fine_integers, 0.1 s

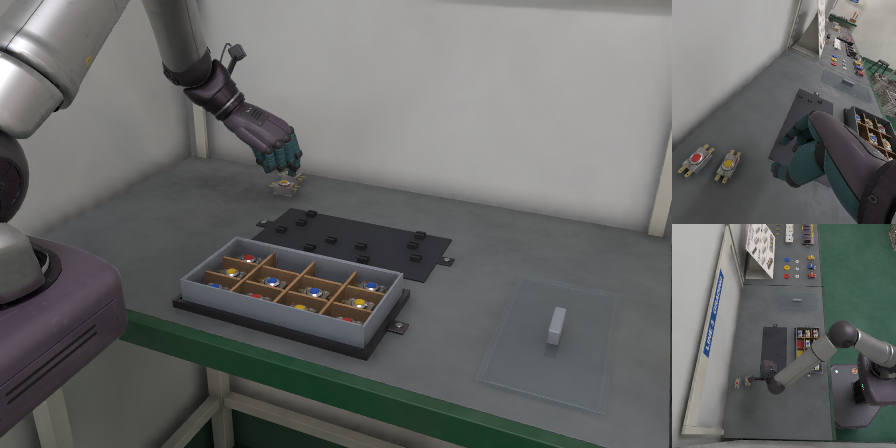R 658 -16 84, 33 -1 -94, -2 -100 0, 17, tips 15 25 124, 15 70 125, 7 43 74, -10 40 66, -22 39 60. Camera -325 -510 501, 84 33 -43, 37 -93 0
65772,-1564,8388,30924,-305,5314,1685,1467,2468,12416,1501,6974,12513,667,4333,7402,-1002,4028,6584,-2165,3925,5963

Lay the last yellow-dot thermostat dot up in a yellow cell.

71260,1041,7439,30943,-89,5372,1704,1482,2477,12420,1491,6922,12513,664,4332,7411,-1003,4030,6597,-2111,3928,5973
